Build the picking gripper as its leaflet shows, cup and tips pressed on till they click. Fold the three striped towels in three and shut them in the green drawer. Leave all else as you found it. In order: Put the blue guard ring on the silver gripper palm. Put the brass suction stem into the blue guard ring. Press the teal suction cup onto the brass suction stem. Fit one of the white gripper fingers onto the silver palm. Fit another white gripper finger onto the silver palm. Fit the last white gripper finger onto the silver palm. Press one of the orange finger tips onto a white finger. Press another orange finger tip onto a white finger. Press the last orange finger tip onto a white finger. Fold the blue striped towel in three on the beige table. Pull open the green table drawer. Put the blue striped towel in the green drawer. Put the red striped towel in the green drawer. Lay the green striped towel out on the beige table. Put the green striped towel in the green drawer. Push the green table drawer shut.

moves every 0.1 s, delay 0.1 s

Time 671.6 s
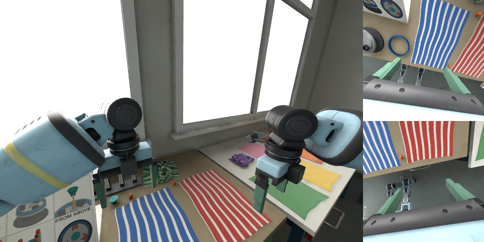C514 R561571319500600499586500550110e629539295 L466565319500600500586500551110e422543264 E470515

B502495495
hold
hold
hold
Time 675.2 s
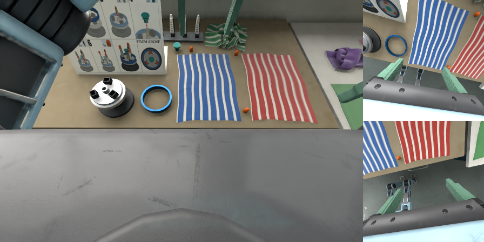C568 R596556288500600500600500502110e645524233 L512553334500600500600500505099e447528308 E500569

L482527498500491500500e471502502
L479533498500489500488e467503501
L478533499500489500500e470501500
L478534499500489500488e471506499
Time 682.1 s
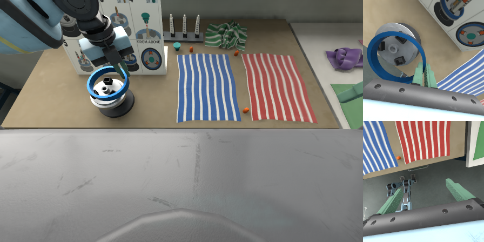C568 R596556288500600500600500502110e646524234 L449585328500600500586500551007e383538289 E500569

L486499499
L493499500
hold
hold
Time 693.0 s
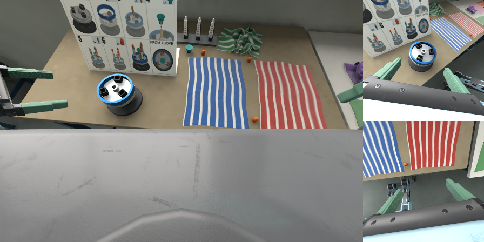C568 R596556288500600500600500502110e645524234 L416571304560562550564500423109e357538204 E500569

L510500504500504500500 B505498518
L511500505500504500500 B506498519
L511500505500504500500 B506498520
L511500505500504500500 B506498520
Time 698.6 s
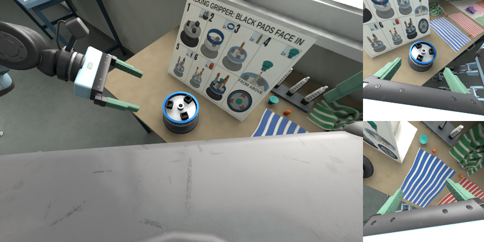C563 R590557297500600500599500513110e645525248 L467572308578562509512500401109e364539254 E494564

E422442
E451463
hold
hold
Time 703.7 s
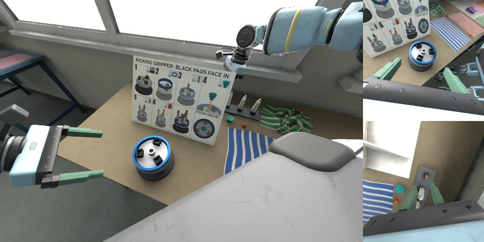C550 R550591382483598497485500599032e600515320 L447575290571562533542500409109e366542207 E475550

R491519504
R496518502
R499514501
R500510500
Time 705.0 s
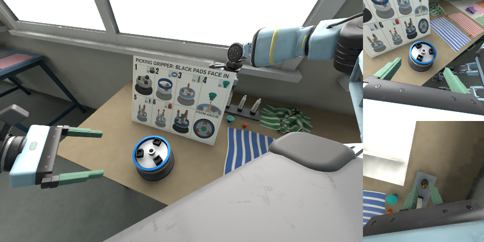C549 R547604383483598497485500599029e595521324 L447575290571562533542500409109e366542207 E475550

R500516500
R500512500
R500508500
R500504500
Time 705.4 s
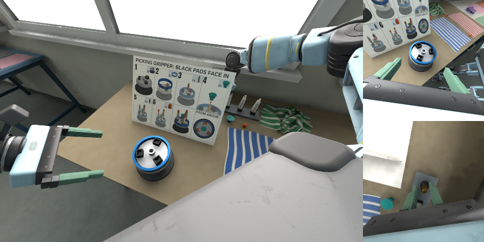C550 R547611383483598497485500599029e594524325 L447575290571562533542500409109e366542207 E475550

hold
hold
hold
R500500500500500500495
hold
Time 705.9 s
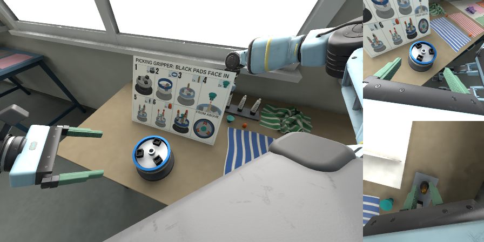C550 R547611383483598497485500599029e594524326 L447575290571562533542500409109e366542207 E475550

R500500500500500500495
hold
R500500500500500500495
hold
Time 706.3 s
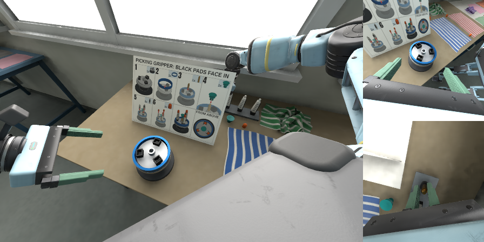C550 R547611383483598497485500599015e594524326 L447575290571562533542500409109e366542207 E475550

R500500500500500500495
hold
hold
hold
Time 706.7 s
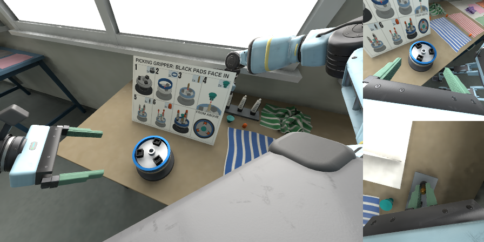C550 R547611383483598498485500599013e594524326 L447575290571562533542500409109e366542207 E475550

R500500500500500500496
R500500500500500500504
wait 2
R500497500
R500493500
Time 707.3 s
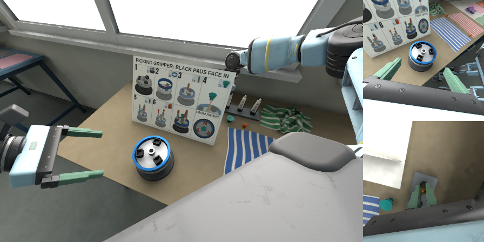C550 R547611383483598498485500599013e594524326 L447575290571562533542500409109e366542207 E475550

R500487500
R500483500
R501478499
R503473500
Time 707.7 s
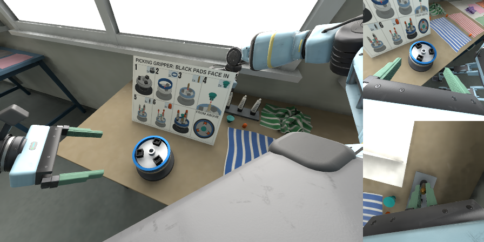C550 R547606383483598498485500599013e595522325 L447575290571562533542500409109e366542207 E475550

R507469499
R512467498
R518466497
R523466495
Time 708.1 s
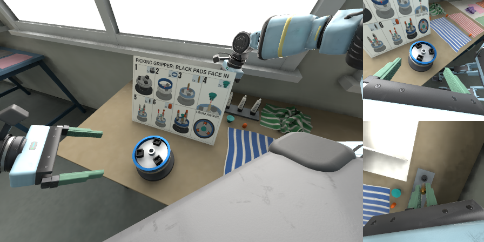C550 R550593383482598498485500599013e599517321 L447575290571562533542500409109e366542207 E475550

R526472491500504500500e520488483
R528479487500508500500e525492480
R531485481499511500500
R533490478499513500500
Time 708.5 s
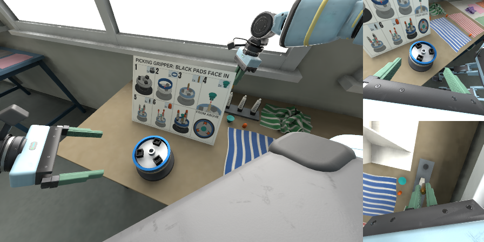C550 R561580379482598499491499600013e609513314 L447575290571562533542500409109e366542207 E475550

R531494475499514500500
R525496473500514499500
R516497472500514499500
R509498471499515500500
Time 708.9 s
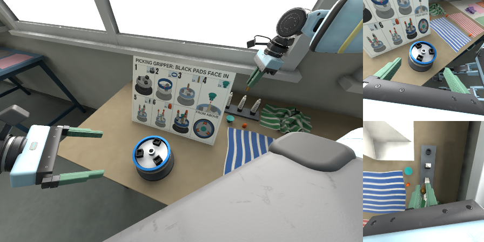C550 R574577368483598503512499599013e624518302 L447575290571562533542500409109e366542207 E475550

R501499470499515500500
R494500469500515500500
R491500470500514500500
R490500472499513500500
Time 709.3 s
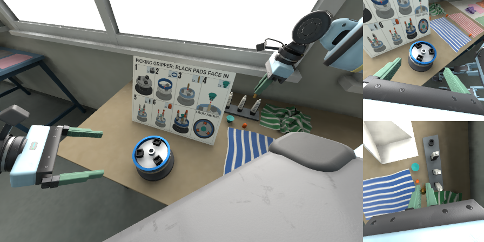C550 R575577355484598507534499594013e634533293 L447575290571562533542500409109e366542207 E475550

R491500475499511500500
R492500478499509500500
R493500482499508500500
R495500486500506500500
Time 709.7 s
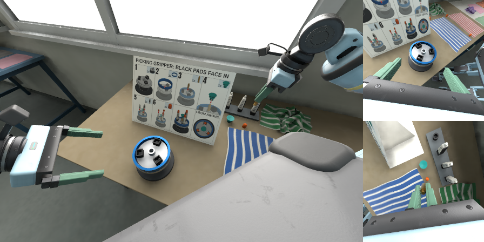C550 R571577344485598509550500587013e635547292 L447575290571562533542500409109e366542207 E475550

R496500490500504500500
R498500494500503500500
hold
hold
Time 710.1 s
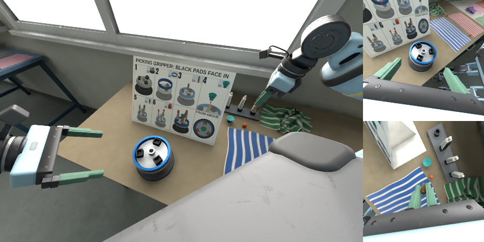C550 R570576339486598510556499583013e635551291 L447575290571562533542500409109e366542207 E475550

R500500500
hold
hold
Re499504501
Re497510503
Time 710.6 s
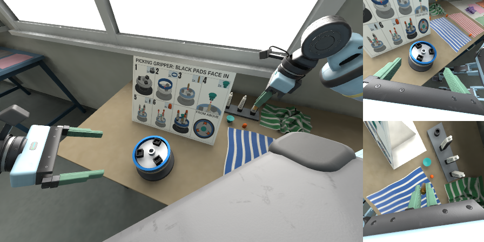C550 R570577339486598510556500583013e635551291 L447575290571562533542500409109e366542207 E475550

Re495515505
Re493519506
Re491521507
Re490522507
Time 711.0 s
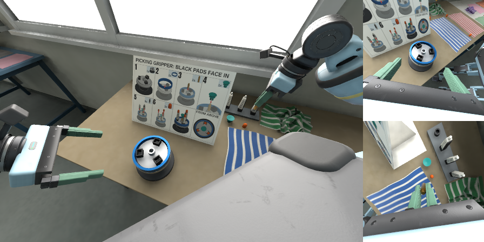C550 R570576339486598511556499583013e633557293 L447575290571562533542500409109e366542207 E475550

R500501499499500500500e488524508
Re491516506
R500500500
hold
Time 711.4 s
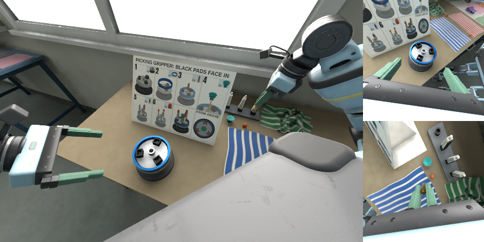C550 R570576339486599510556500583013e628566296 L447575290571562533542500409109e366542207 E475550

hold
R496500497500502500500e502496499
R491500493500504500500e505491498
R485499487501506500500e507479498
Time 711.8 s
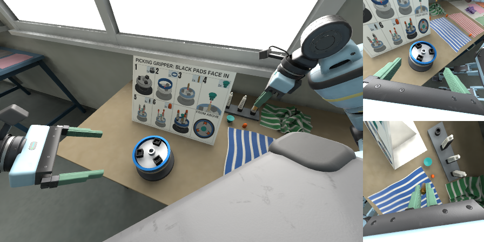C550 R568576338486599510558500581013e629566296 L447575290571562533542500409109e366542207 E475550

R480499482500507500500e508474499
R477499480500508501500e503476503
R476500480500509501500e499480507
R474500480500509501500
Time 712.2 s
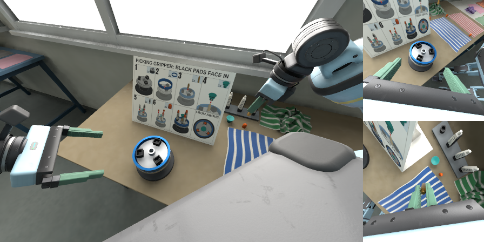C549 R560577330488598512567499574013e631556296 L447575290571562533542500409109e366542207 E475550

R469500479499510501500
R465501479499510501500e464523535
R461501481500508500500e463510536
R458501483500506500500e459499536
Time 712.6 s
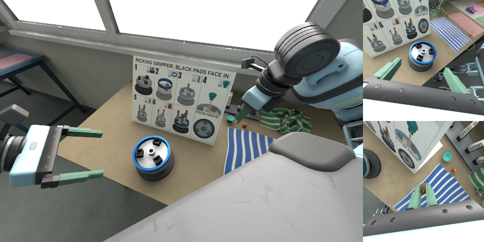C550 R546577321489598514577500563013e621560307 L447575290571562533542500409109e366542207 E475550

R457501485500506500500e457493535
R457501487500506501500e457488530
R457501488499506501500e457484526
R457502488499505501500e456479522
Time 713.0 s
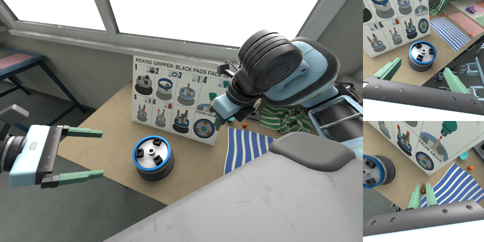C550 R527577314490598515583499556013e602558322 L447575290571562533542500409109e366542207 E475550

R456502487500505501500e457475520
R461501488500505501500e460474515
R477501493500503500500e477484508
hold
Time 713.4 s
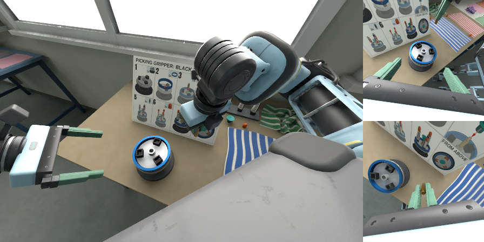C550 R510578309492598516587499550013e583547331 L447575290571562533542500409109e367542207 E475550

hold
hold
hold
R497499499500501500500
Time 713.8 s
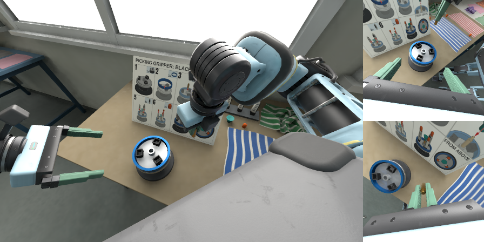C550 R509578309492598515587500549013e581546331 L447575290571562533542500409109e366542207 E475550

R481500495500503500500e481486505
R464502491500504500500e464475507
R457504490500504500500e455480505
R456506491500504501500e456485502
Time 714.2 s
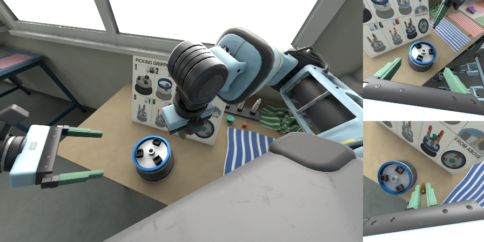C550 R499579306493598516589499545013e572541333 L447575290571562533542500409109e366542207 E475550

R457508494e458489499
R457509496e459494497
R463509497
R470507498
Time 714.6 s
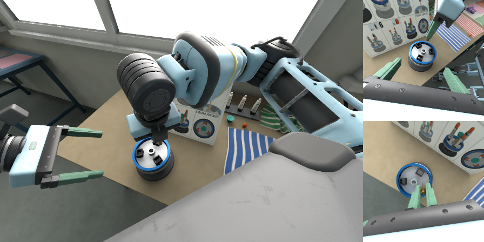C550 R480582303493598516590500543013e553536333 L447575290571562533542500409109e366542207 E475550

R479505499
R487504499
R493502499
hold
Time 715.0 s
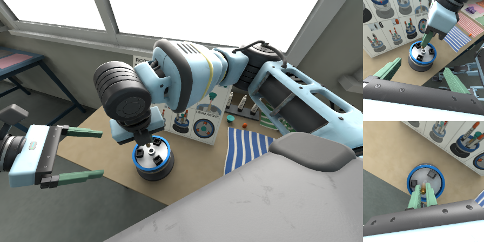C550 R472585303492598516590500543013e544537331 L447575290571562533542500409109e366542207 E475550

hold
hold
R501501500
R501503499
R502505499
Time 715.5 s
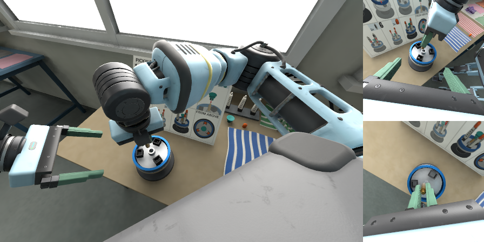C550 R472585303492598516590500543013e543537331 L447575290571562533542500409109e366542207 E475550

R502507498
R502508498
R502508498
R502506498
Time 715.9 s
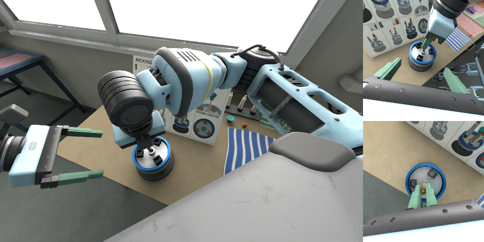C550 R473588302492598516590500543013e544539331 L447575290571562533542500409109e366542207 E475550

R501503498
R500501499
hold
hold
R502501500
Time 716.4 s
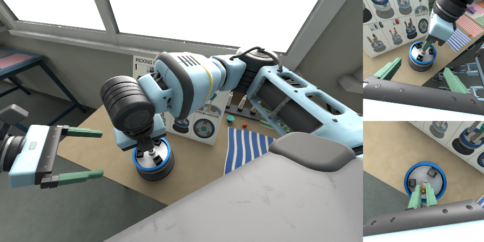C550 R473590301492598516590500543013e544540331 L447575290571562533542500409109e366542207 E475550

R503502500
hold
hold
hold
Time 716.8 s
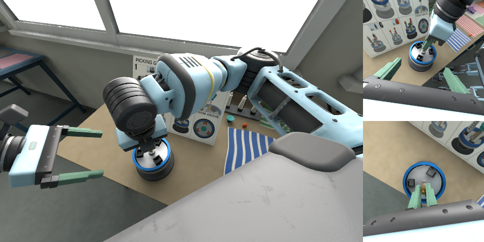C550 R474590301492598516590500543013e545540332 L447575290571562533542500409109e366542207 E475550

R500501500
R501502501
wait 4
R501502500
R501503500
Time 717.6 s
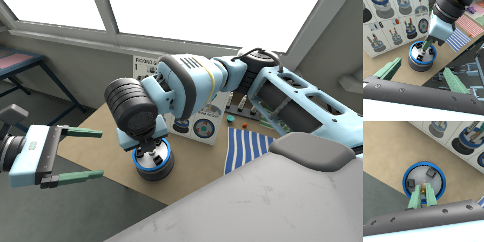C550 R474591301492598516590501543013e545541332 L447575290571562533542500409109e366542207 E475550

R501503500
R501502500
R501502500
hold
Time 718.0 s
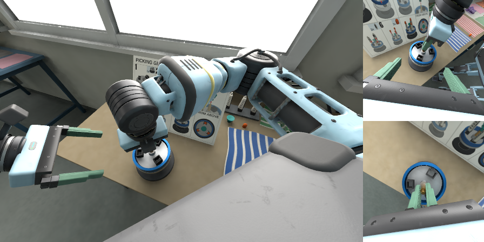C550 R474591301492598516590501543013e545541332 L447575290571562533542500409109e366542207 E475550

hold
hold
R501502500
R501503500
R501504500
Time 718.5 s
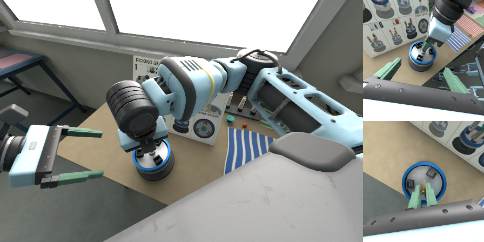C549 R474592301492598516590501543013e545542332 L447575290571562533542500409109e366542207 E475550

R501505500
R501505500
R501505500
R501504500
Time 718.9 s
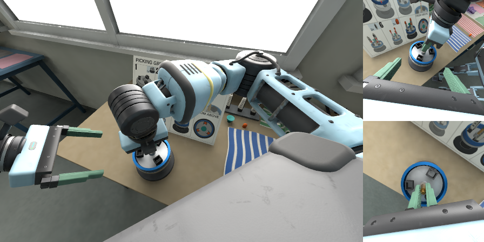C550 R474594301492598516590501543013e545543332 L447575290571562533542500409109e366542207 E475550

R501504500
hold
hold
R501502500
R501501500
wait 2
R501501500500500499521
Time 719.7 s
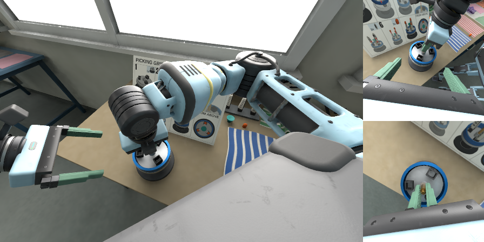C550 R474594301492598516590501543013e545543332 L447575290571562533542500409109e366542207 E475550

hold
hold
hold
hold
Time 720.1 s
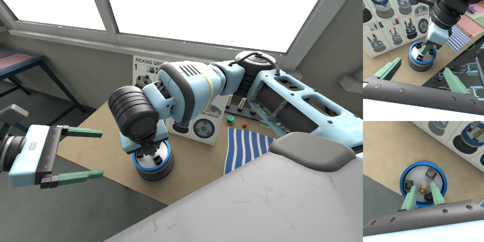C550 R474594301493598516590500543034e545543332 L447575290571562533542500409109e366542207 E475550

hold
R499494500
R499488500500500500504
R500480500e501485500
R502474500500500500504
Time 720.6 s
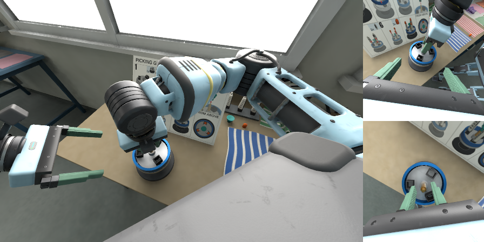C550 R474591301493598516590500543038e545542332 L447575290571562533542500409109e366542207 E475550

R509472501500499500500
R519475502500498500500
R531483505500497501500
R540493507500495500505
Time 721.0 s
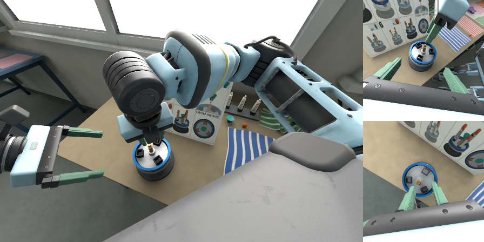C549 R480580302492598516589500545041e549535332 L447575290571562533542500409109e366542207 E475550

R545498508501494500500
R546499508501494500503
R546499507501495500500
R546499507501495500503e554500490
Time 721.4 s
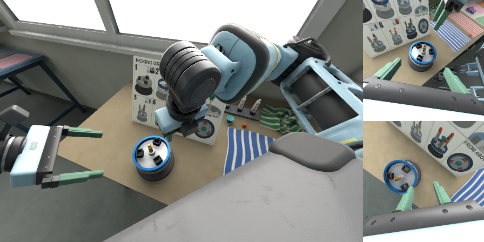C550 R499578306489598517585500552049e570536333 L447575290571562533542500409109e366542207 E475550

R545499508500495500500
R545499509500494500503
R541500510500494499500
R525501508
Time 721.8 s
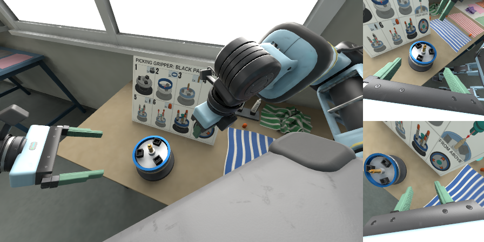C550 R519578310487598516580501560055e595537327 L447575290571562533542500409109e366542207 E475550

hold
R499500501500500500500
hold
hold
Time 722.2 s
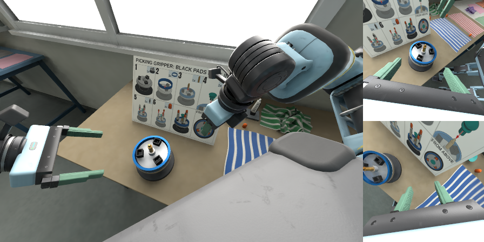C550 R523578311487598516579500561055e603538323 L447575290571562533542500409109e367542207 E475550

R504500503500499500506
R509500506500498500500
R515501511500497500500
R521501515500496500500
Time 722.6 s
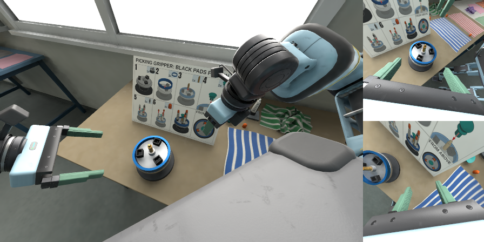C550 R526578313487598516578500563061e606539322 L447575290571562533542500409109e366542207 E475550

R528501520501494500500
R532502524501493500500
R534504525500492500500
R534505524501491500500
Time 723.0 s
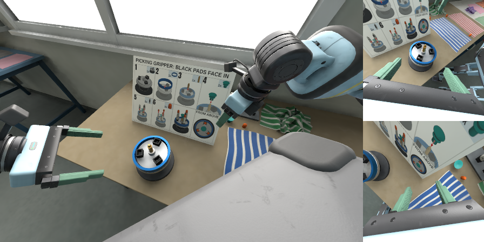C549 R538579323485598515572500570061e620541311 L447575290571562533542500409109e366542207 E475550

R534506523501489500500
R535508522501488501500
R535510521502487502500
R533511521502487501500
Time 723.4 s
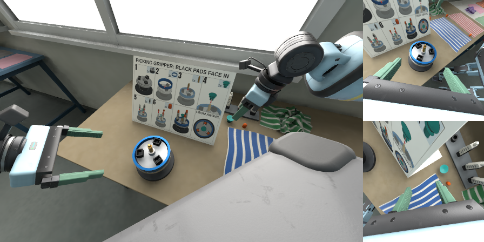C550 R553582333481597513559501581061e632541297 L447575290571562533542500409109e366542207 E475550

R527514522502487501500
R520518523501488501500
R510523523501489500500
R501526523501491500500
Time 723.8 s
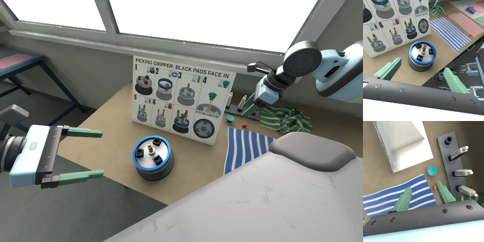C549 R564589343477597510542500591061e637541289 L447575290571562533542500409109e366542207 E475550

R496525520500493500500
R494522517500494500500
R495516512501496500500
R497510508501498500500
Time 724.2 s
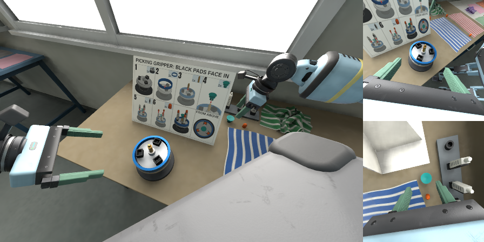C550 R562600351475597508532501595061e633543295 L447575290571562533542500409109e366542207 E475550

hold
hold
R500500500
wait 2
R499503500
